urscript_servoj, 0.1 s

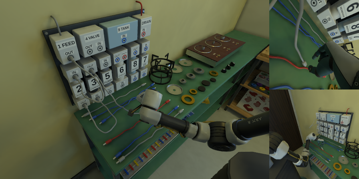R joints 14 13 95 -26 -92 36, 435 -419 864, -25 -22 -94, 66 -75 0, 11, tips 15 28 124, 15 65 125, 6 43 73, -10 40 65, -21 39 59. Torso joints 374. Base. Camera 388 119 1481, 15 -73 -67, -98 -21 1
servoj([0.2380, 0.2241, 1.6498, -0.4596, -1.6062, 0.6330])
rq_move(226)
set_thumb([0.015, 0.028, 0.124])
set_index([0.015, 0.065, 0.125])
set_middle([0.006, 0.043, 0.073])
set_ring([-0.010, 0.040, 0.065])
set_little([-0.021, 0.039, 0.059])
set_torso([0.374])
set_base([0.000, 0.000, 0.0000])

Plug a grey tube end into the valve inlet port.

servoj([0.1869, 0.2794, 1.7068, -0.3542, -1.5927, 0.7338])
set_little([-0.022, 0.040, 0.059])
set_base([0.000, 0.000, -0.0001])
